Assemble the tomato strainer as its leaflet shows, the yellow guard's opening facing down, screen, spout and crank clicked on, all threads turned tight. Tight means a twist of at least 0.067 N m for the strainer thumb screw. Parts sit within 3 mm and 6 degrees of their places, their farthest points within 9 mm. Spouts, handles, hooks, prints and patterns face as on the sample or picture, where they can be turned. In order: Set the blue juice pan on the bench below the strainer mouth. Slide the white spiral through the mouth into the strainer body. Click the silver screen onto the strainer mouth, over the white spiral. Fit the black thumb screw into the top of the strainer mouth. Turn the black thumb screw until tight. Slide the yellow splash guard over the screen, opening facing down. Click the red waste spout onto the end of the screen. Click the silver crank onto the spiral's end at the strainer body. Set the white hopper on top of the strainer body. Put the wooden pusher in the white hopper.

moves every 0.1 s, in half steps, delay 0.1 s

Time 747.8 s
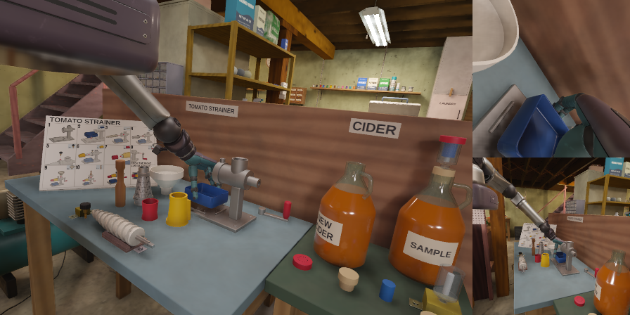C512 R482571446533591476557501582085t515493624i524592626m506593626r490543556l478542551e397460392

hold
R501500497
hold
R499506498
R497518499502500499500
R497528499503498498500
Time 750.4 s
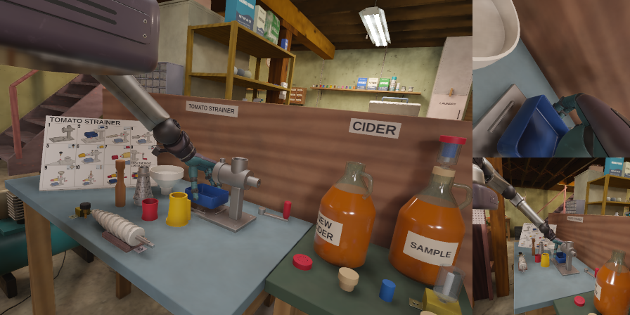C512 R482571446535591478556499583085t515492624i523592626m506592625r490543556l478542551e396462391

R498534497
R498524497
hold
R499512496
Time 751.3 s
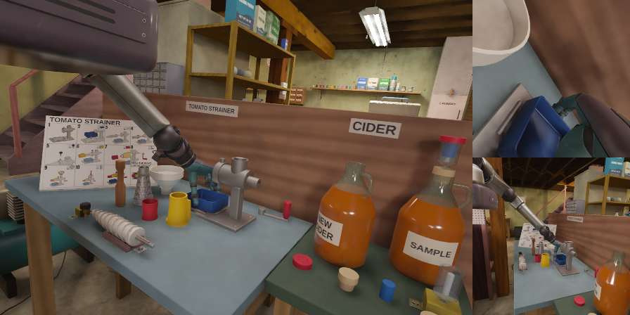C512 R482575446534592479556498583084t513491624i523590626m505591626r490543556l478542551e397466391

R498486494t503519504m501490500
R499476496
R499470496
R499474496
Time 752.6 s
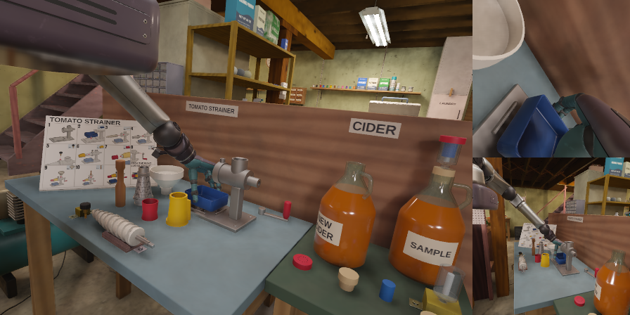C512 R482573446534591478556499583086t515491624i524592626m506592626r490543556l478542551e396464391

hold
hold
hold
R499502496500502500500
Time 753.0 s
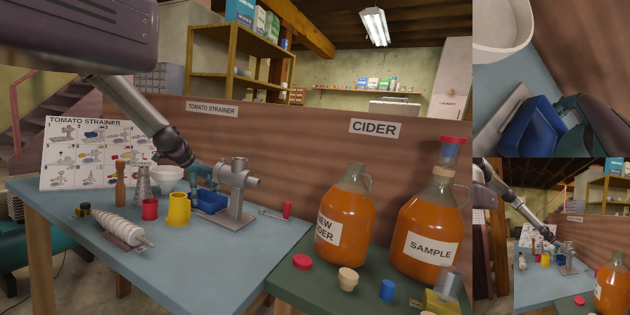C512 R482576446535591477556499583086t515491624i524592626m506592626r490543556l478542551e397467390

R499502496499504498500
hold
hold
hold
Rt501514503i499491501m500492500
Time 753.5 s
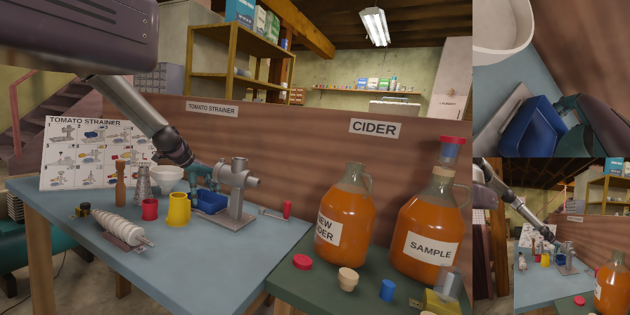C512 R482576446535591476557499582086t515491624i524592626m506592626r490543556l478542551e396468389

Rt500505501i500497500m500497500
Rt500499500i500501500m500501500
Rt500497499i500503500m500503500
Rt500497499i500503500m500503500
Ri500502500
R499500496
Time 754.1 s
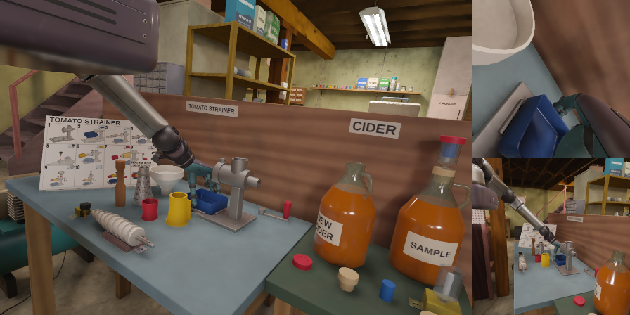C512 R482576446535591476558499582093t514487623i524595626m506595626r490543556l478542551e396468389

Rt501502501i500505500m500505500r500499502l500499501
Rt501505502i500505500m500506500r500500504l501498505
Ri500504500m500505499r500499504l500499504
R499498498t500499500i500506499m500507499l500499503
R492480503r500497504l500500502
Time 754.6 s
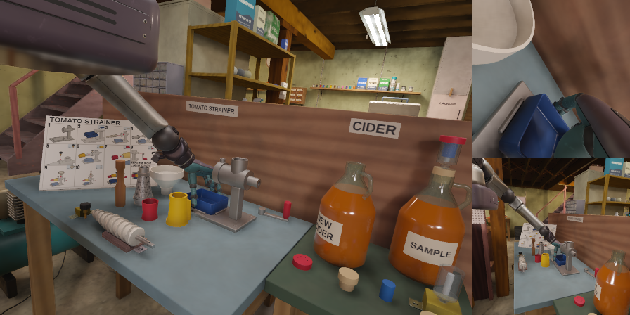C512 R481576446535591476558499582096t515489623i524601626m506601626r490543560l478540554e396468389

R487464506t501498499r500498504
R486464504t501499500m500501500r500499505l501500502
Rr500500502e530480523
Rr500500502l500500502e540484528
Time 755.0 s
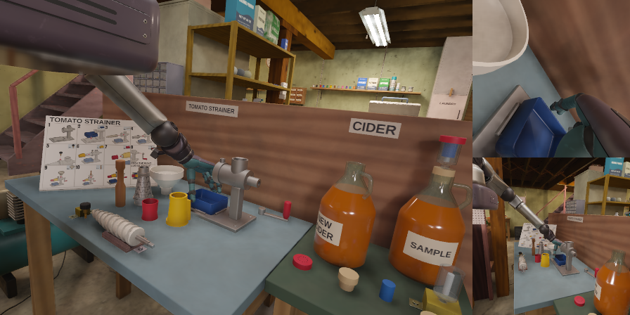C512 R480572447535591476558499582096t515488623i524604625m506606625r490540564l478540557e394464389

Rl500500502e548484533
Re551486533
hold
Re549486530
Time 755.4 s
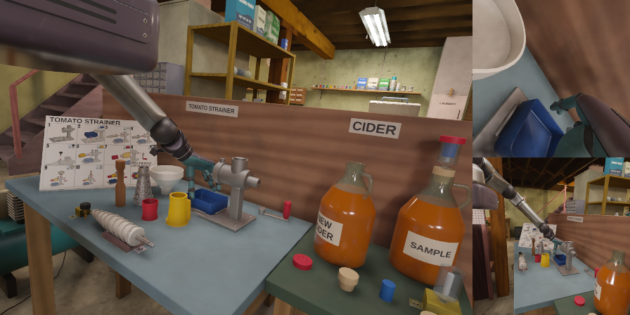C512 R480571447535591476558499582096t515487623i524604625m506607625r490540566l478539559e396460391

Re553486532
Re555484533
R498502497e558482533
Re561482534
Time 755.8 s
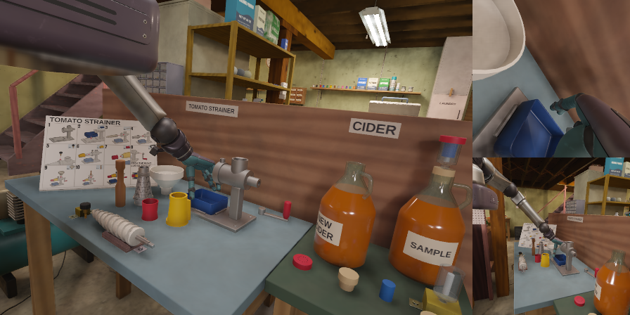C512 R480571447535591476558499582096t515487623i524604625m506607625r490540566l478539559e398458393

R497502495e564482535
Re565478533
Re572478536
R498502494e576472536
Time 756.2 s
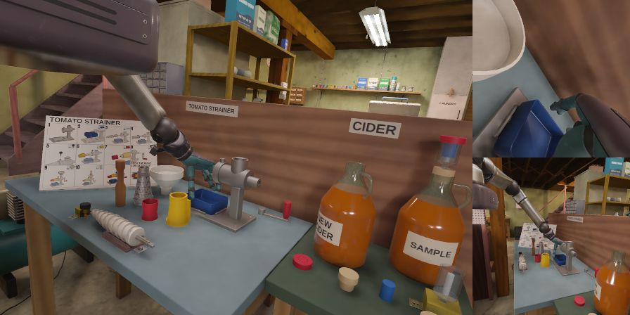C512 R480571447535591476558499582096t515487623i524604625m506607625r490540566l478539559e401454395

R497504492e586474539
Re596466540
R499504491498500501500e607466542
hold
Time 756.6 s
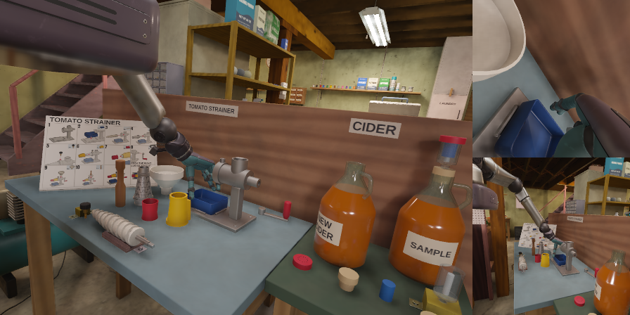C512 R480571447535591476558499582096t515487623i524604625m506607625r490540566l478539559e407450398

hold
R498500494
hold
R497498492t500505502i500496501m500495500
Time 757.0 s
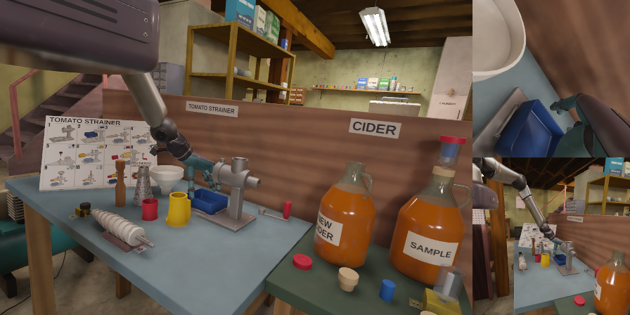C512 R480571447535591476558500581096t515487623i524604625m506607625r490540566l478539559e413446400

R482480488498502501500t500512502i500488501m500488500
R462458479497508502500i500490500m500488500e654418530
R437444460492516506500t499512500i500494499m500488500e716392529
R421438442488524511500t499509499i500495499m500495500
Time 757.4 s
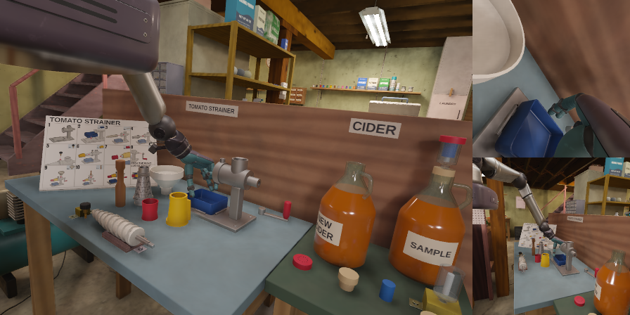C512 R478569446534590474559501581082t516498625i524593626m506596625r490540566l478539559e415441401

R408438429487526513500t500502500i500497500m500495500
R398452412482526517500t500502500i500496500m500497500
R392470399481522518500t500505500i500499500m500497500r500500499
R391480394482516517500t500502500i500499500r500501500e516478494
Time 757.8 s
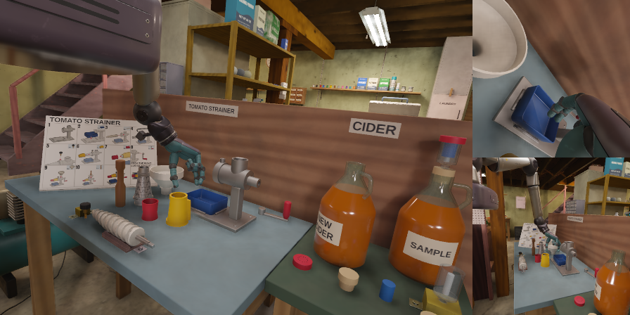C512 R465560436525590464569510572070t515504625i524589626m506589625r490540566l478539559e436424402

R392492392488506511500t500504500i500497500m500496500r500500499e487488494
R391498390495496503500t500499500i500499500m500500499r500500501e452498493
R392506392509486499500m500501500e412506487
R399512394523478494500i500501500e379514477
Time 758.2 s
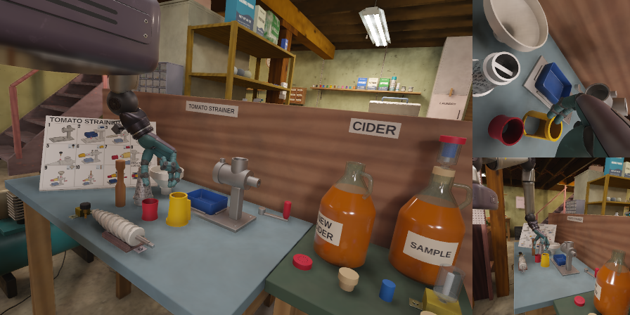C512 R448558420517589457572519567063t515508625i524586626m506586625r490540566l478539559e431419400

R410520401534474497500e366526469
R423526409538474503500r500500499
R443536425533478507500
R463544441524484508500
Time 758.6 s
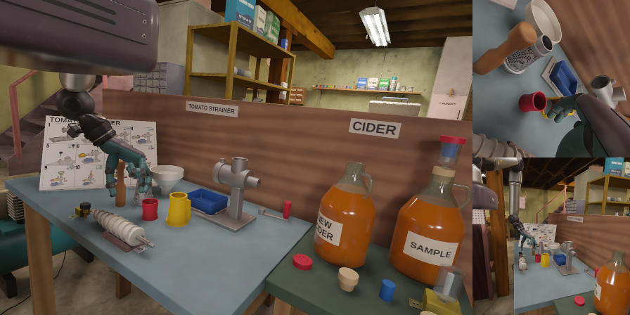C512 R433560406523593473563507578065t515507625i524587626m506588625r490540566l478539559e409421395

R479538461
R490526478
hold
hold
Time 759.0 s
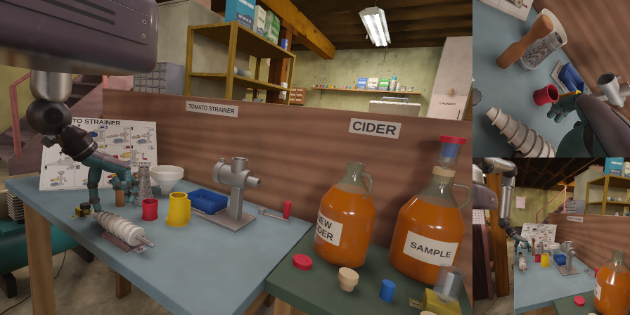C512 R428566399522596484557501582065t515507625i524587626m506588625r490540566l478539559e399428392

hold
hold
R507518493
R512534489t500504500i500496500m500495500
R517552486
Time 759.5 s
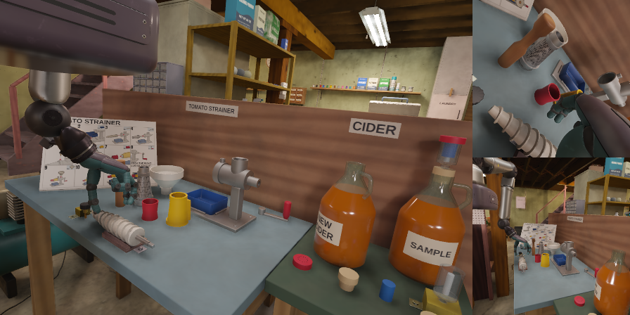C512 R428567399521596484557501582065t515507625i524587626m506588625r490540566l478539559e399429392

R517558486t500504500i500496500m500495500
R516558487t500501500i500500499m500499500
R513552487t500510499i500496499m500495499r500500499l501500499
R508536490t500502500i500498500m500499500r500500501l501500500
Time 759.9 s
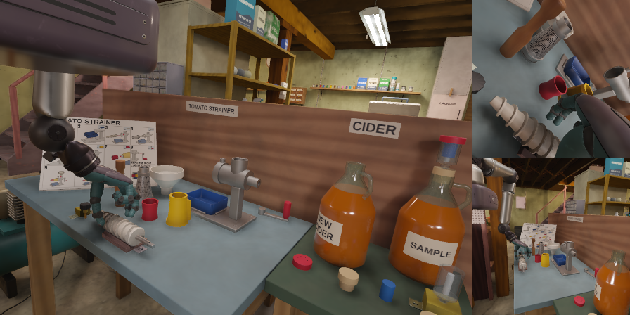C512 R431575397521596484557501582057t515511625i524583625m506582625r490540566l478539559e399438394

Rt500509499i500494500m500494499r500500499l500500499
Rt500497500i500500501m500501500r500500501l500500501
Rt500504500i500495500m500495500
Rt500498500i500495500
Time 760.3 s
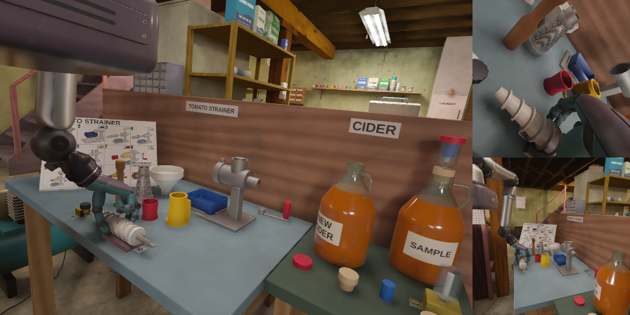C512 R432579396521596484557501582046t515517624i524578625m506578625r490540565l479539559e399442394

hold
Rt500498500i500495500m500496500
Ri500495500m500495500
Ri500495500
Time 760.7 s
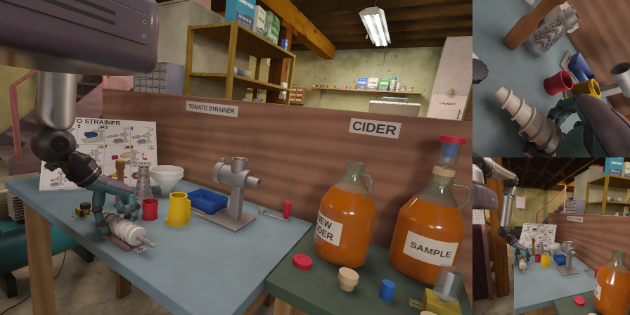C512 R432579396521596484557501582043t515516624i524573625m506574625r490540566l479539560e399443394

Rt500501500i500499500m500501500
R499502496t501518498i499492498m500494498r500500498l500500499
Rt503534492i498484496m499486495r500500497l500500497
Rt504542485i497477493m499479492r500500497
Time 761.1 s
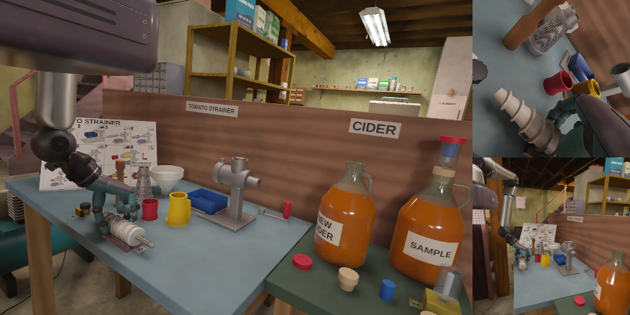C512 R432579396521596484557501582040t515517624i524572626m506572625r490540566l479539559e399443394

Rr500500497l501500497
Rt503541485i497475492m500476491r500500497
Rt503540485i498474492r500500497l501501498
Rr500500497l500500498
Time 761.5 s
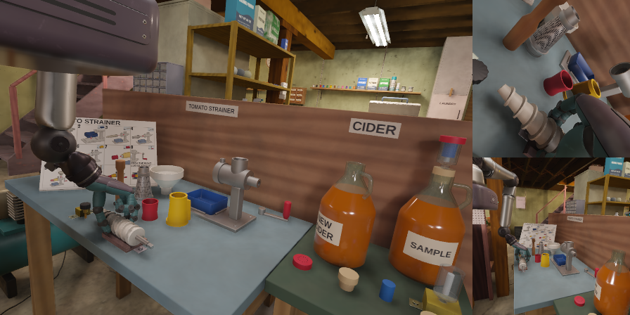C512 R432579396521596485557501582036t516521624i523571626m506572625r490540562l479540556e399443394

hold
Rt503541484i497476492r500501497l500500498
hold
R497500495
R497480495r499501499l500501499
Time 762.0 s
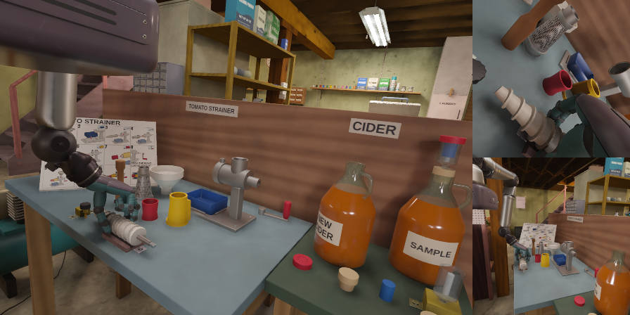C512 R432579396522596485557500582036t516520624i525571626m508572625r491541558l479540553e399443394

R496456498
R499424506497500499500
R505400518496502498500t505541484m497476490r500501499l500501499
R512384533491506497500
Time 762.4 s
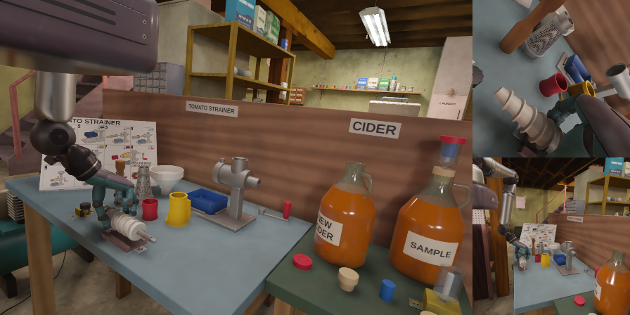C512 R432574396522596484557501582036t515520624i525570626m508572625r490541557l478541552e400437394

R519376547486508497500
R528382571482508498500
R535398592481508501500
R542418614481506503500
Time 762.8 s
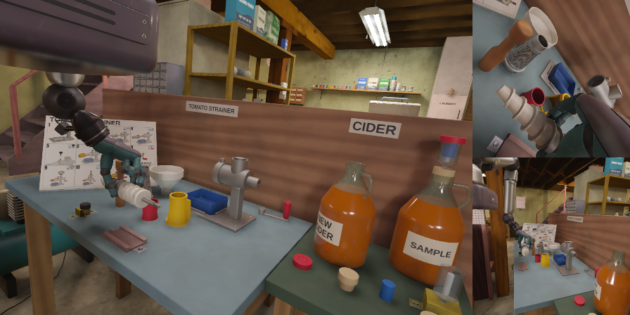C512 R434555403523595478560505580036t516520624i525570626m506572625r490542556l478542551e407416392

R548434627481504508500
R552448633483502511500
R555462637486500512500e644506532
R556476638492498513500e639530535
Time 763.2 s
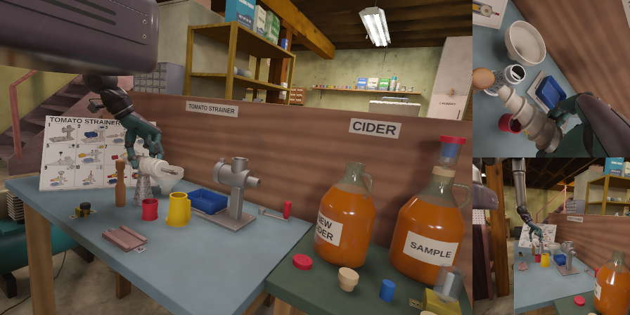C512 R441544422519592467562515577036t516520624i525570626m506572625r490542556l478542551e423405392

R556494638494494513500
R557518633500492514500
R557538625503492512500
R563554602505492511500
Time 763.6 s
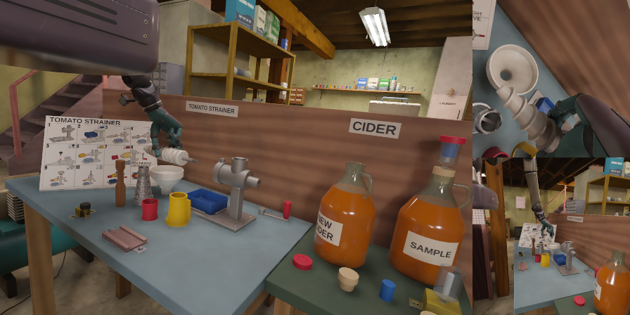C512 R449542444513592463559522577036t516520624i525570626m506572625r490542556l478542551e440408396

R572558572506494508500
R581546525505494504500
R585530484
R581514459e562524500
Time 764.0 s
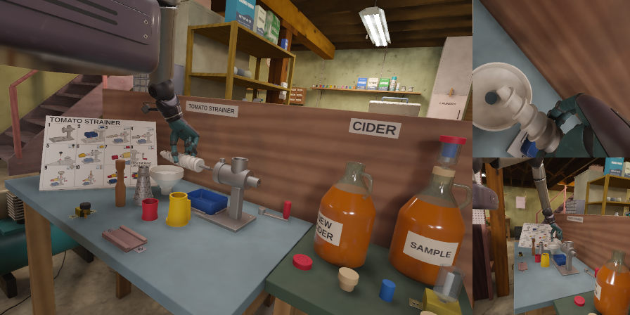C512 R460550458510593465556524580036t516520624i525570626m506572625r490542556l478542551e450418400

R571506451e560516496
R548502461e551516497
Re537522502
R508500487
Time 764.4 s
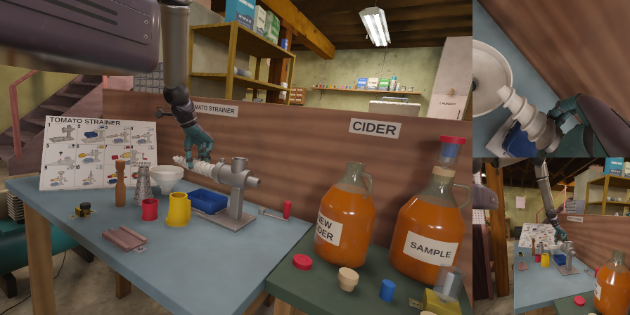C512 R472552452510594466555523580036t516520624i525570626m506572625r490542556l478542551e455417399

hold
hold
hold
hold
R498500494
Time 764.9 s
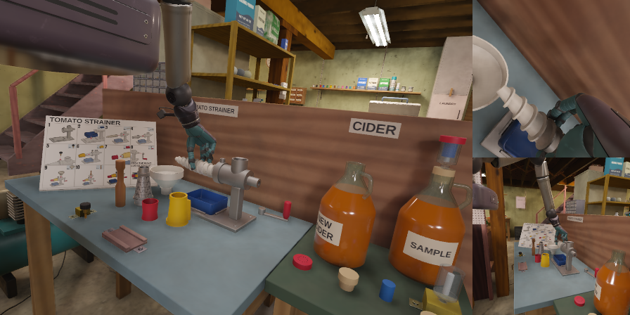C512 R473552451510594466555523580036t516520624i525570626m506572625r490542556l478542551e455416399

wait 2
R511500483499498498500
R523500473498496497500
R533500466
R537500466498496497500
R539500465
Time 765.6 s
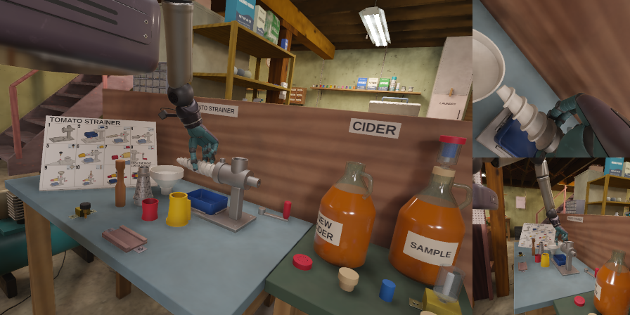C512 R476552449511593465554524581036t516520624i525570626m506572625r490542556l478542551e455415399

R544500461
R546502460
R544502461
R531502470
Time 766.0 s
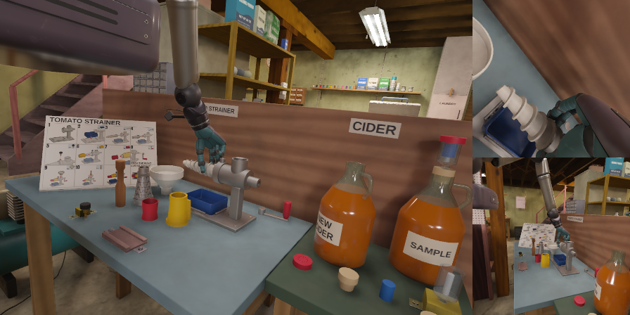C512 R483551444512593465553524581036t516520624i525570626m506572625r490542556l478542551e456414398

hold
hold
hold
hold
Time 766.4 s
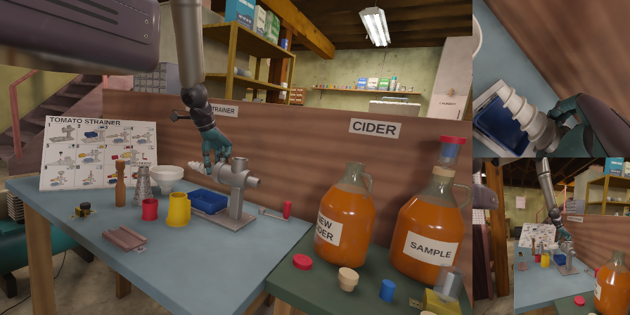C512 R487552441512593465553524581036t516520624i525570626m506572625r490542556l478542551e457413397

Rt502532490i497482495m500482494r500501500
Rt500511498i499494499m500494498
Rt500499500i500501500m500501500r500499500
Rt500497500i500503500m499503500r500499500
R497502492t500496500i500505500m499505500
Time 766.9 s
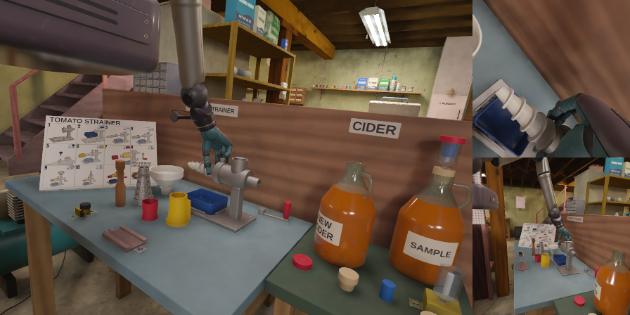C512 R487551441512593465553524581039t515518625i525571626m507573626r490542556l478542551e457413397

Rt500498500i500505500m500505500r500500503l501498502
Rt499500500i499503500r500499504l500499503
Rt500502500m500501500r500499507l500498506
R497504495i499499500m500498500
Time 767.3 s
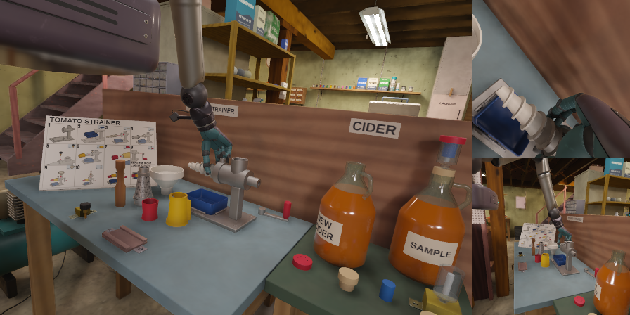C512 R487551441512593465553524581047t515515625i525576626m506578626r490541559l478540553e457413397

R483502504t500502500r500500504l500500503
R468502514l501500502
R457502522r500500502e529534507
R456502524
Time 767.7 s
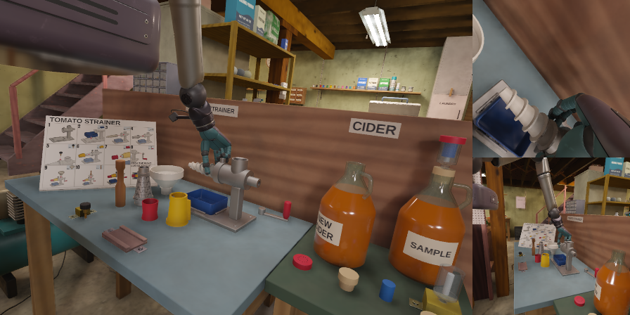C512 R485551442512593465553524581043t515518625i524576626m506576626r490541564l478540558e457413398

R468502517l500500501
hold
R490500499
Rt500505500i500493500m500494500
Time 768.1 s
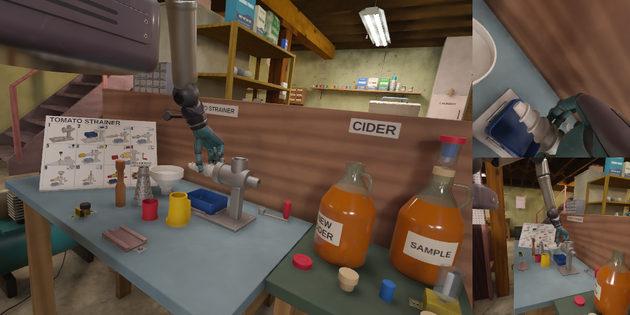C512 R480552446512593465553524581043t515518625i524576626m506576626r490541566l479539559e456415398

hold
Rt500505500i500493500m500494500
Rt500503499i500497499m500498499
Rt500509498i500496498m500496498r500500499l500500499
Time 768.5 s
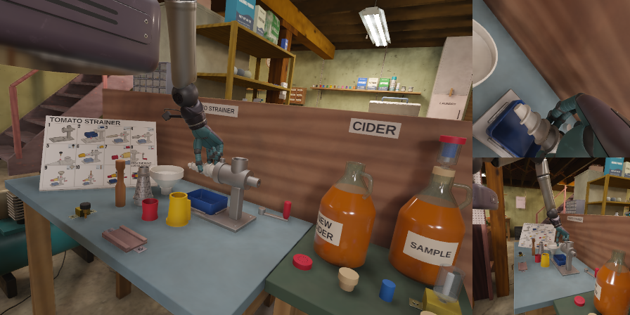C512 R480551446512593465553524581037t515520625i524570626m506573626r490541566l479539559e456415398

R498502494t501514497i499494498m500494497r500500497l501500497
R500502493t501516497i499493499m500492498
R510502486t501515497i499493499r500500497l501501497
R520502480t501514497r500500497
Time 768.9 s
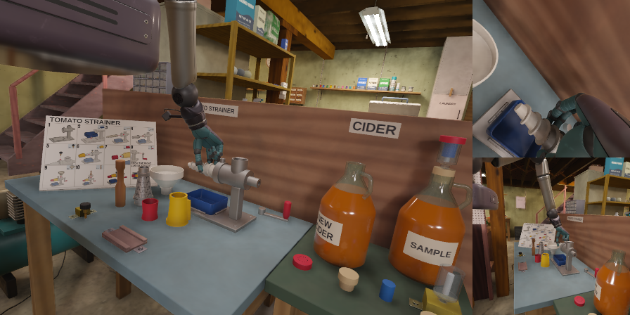C512 R480552446512593465553524581034t515522624i524569625m506573625r490541563l479539557e456415398

R530502473l500500498
R532502469r500500497l500500498
R536502467
R532502469r500501497l500501498
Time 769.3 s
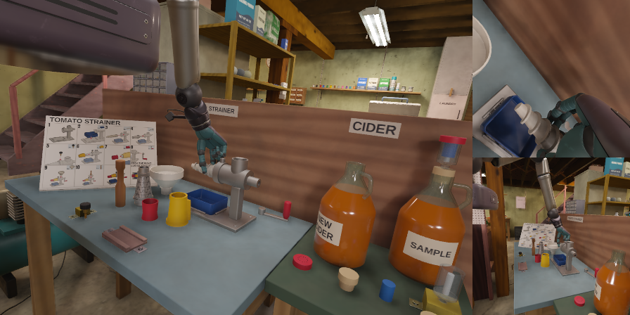C512 R483552444512593465553524581034t515522624i524570626m506573625r490540560l479540554e457414398

R524502475
hold
Rr499501498l500501498
hold
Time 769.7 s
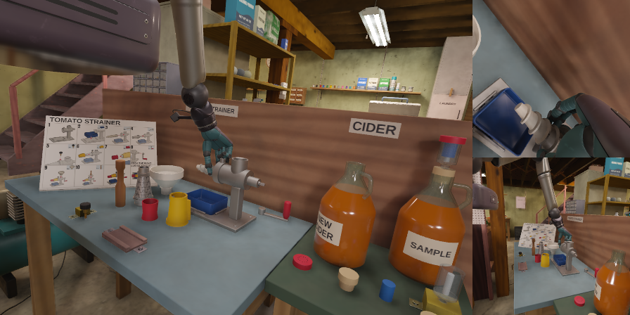C512 R487551441512593465553524581034t515522624i524570626m507573625r490541558l479541552e458413397

hold
R499502491
R496502491t501510498i499494499m499494498r500501500
Rt500503500i500498500m500498500
Rt500499500i500501500m500501500r500499500
Rt500498500i500502500m500502500r500499500
hold
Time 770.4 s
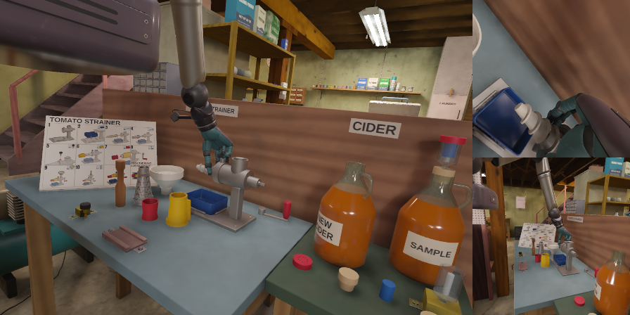C512 R487551441512593465553524581036t516521624i524571626m507574626r490542556l478542551e457413397

hold
R498500494t500495500i500507500m500506500r500500501l500500501
R497482502m499507500r500499502l501497503
R492460510501500502500m499507500r500499506l501498505
